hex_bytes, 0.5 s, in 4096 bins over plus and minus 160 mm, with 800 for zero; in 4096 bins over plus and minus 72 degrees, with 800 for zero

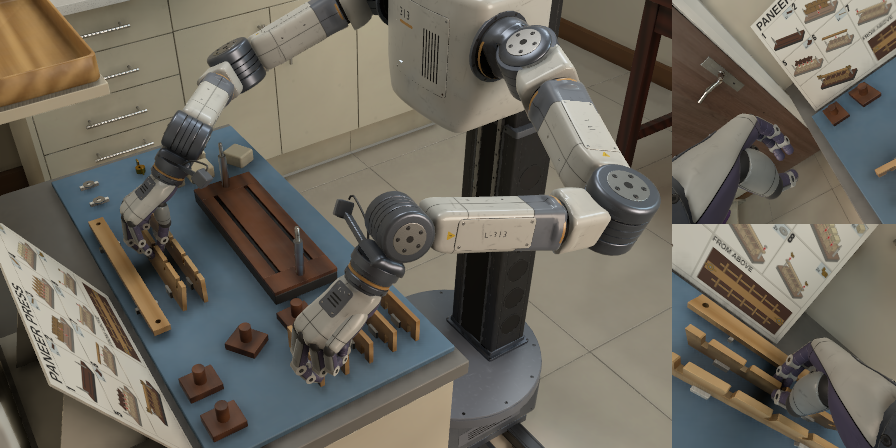R -364 900 1126, 0 100 0, -86 0 -52, 4, tips 15 35 125, 24 54 126, 6 55 126, -10 40 66, -22 39 59. L -40 784 725, 0 100 0, 86 0 52, 20, tips 15 -29 124, 24 -64 125, 6 -64 125, -9 -40 66, -21 -39 60. Base. Camera 1758, -2 60 80, 100 3 0

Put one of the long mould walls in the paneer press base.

7FE7F06E4800800800FFF8068547E07F77D97F08017D77EE8017FF7CB8078017C8800800800800800800C9B800800800800800800800800800800800800800800800800800800
